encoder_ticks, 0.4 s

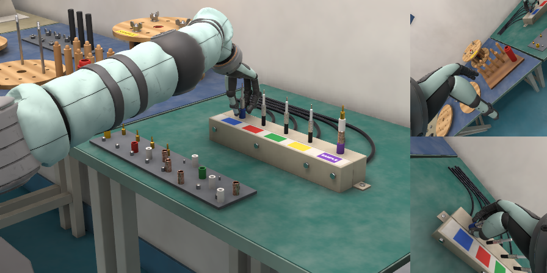R joints 110 23 -92 46 -120 68 -145, 727 -13 70, 0 0 -100, 100 0 0, 13, tips 13 27 105, 20 53 105, 5 53 105. L joints -14 93 75 107 140 -122 61, 373 466 290, 0 0 -100, -100 0 0, 81, tips 13 10 103, 18 -89 104, 3 -90 105. Torso joints 164. Base. Camera -185 -946 544, 61 70 -38, 75 -66 -2
3305,2312,1007,2571,680,2826,401,13,13,27,105,20,53,105,5,53,105,1889,3108,2896,3264,3643,654,2741,81,13,10,103,18,-89,104,3,-90,105,164,0,0,2048

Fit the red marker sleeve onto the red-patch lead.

3305,2312,1007,2571,680,2826,400,19,13,23,105,20,55,105,5,55,105,1889,3108,2896,3264,3643,654,2741,81,13,10,103,18,-89,104,3,-90,105,164,0,0,2048
